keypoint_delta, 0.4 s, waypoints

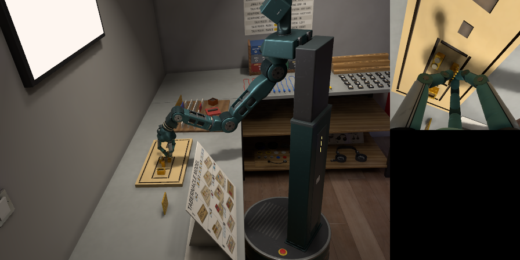R -243 925 1437, -3 100 -2, 99 3 -12, 2, tips 0 -12 152, 7 4 152, -7 4 152. Base. Camera 992, -6 48 87, 99 11 0

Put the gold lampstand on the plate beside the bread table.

R500505500505501499496501500t500502499i498498499m503498499 B500500500
